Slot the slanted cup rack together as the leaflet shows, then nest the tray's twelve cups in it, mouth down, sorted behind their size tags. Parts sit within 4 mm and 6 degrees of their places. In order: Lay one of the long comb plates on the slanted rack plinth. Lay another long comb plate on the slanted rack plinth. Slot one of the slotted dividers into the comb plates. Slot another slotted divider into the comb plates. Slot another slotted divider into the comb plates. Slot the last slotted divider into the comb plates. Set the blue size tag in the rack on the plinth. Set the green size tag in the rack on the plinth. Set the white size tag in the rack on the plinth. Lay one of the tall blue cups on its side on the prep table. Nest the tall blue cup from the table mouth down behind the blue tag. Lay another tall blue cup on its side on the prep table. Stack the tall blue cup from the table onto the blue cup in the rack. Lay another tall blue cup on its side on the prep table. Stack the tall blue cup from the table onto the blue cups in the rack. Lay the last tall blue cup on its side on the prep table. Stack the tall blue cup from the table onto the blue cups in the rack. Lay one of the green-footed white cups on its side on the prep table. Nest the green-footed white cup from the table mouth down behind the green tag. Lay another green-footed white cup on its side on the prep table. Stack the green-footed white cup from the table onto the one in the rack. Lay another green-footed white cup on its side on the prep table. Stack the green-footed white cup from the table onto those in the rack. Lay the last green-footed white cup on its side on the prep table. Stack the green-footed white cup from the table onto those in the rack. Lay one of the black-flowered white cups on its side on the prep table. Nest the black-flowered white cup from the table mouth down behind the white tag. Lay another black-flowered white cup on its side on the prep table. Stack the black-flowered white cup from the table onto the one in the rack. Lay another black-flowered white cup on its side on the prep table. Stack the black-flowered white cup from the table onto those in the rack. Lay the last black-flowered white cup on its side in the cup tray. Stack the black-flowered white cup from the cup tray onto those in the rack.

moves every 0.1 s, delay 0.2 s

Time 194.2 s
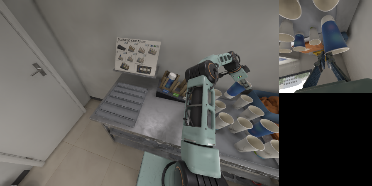C547 R681605367575563480528498596006e561554327 E517547

R448505471511505528500
R446518470512505529500e499458466
R449528472512505528500e503468470
R452536474511504526500
R455540475509504524500
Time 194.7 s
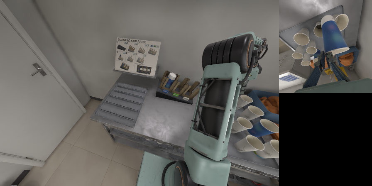C547 R656604353539592491537493593006e558527310 E517547

R456543475509504524500
R458544477509504523500
R460546478509504522500
R462547479509504521500e523504493
R465550481508503519500
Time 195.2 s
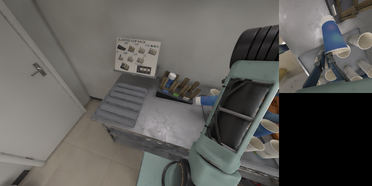C547 R632626340497600507545495589006e564518298 E517547

R468552482507503517500
R471551483507503515500
R475547485506502513500
R483539490504502509500e526522505
R491527495502501505500e516518506
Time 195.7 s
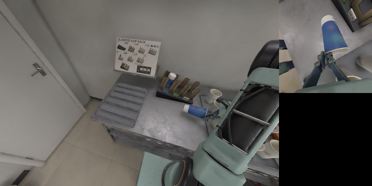C547 R615653330466592522551498586006e579523296 E517547

R496517498
R499508499
R500503499
hold
hold
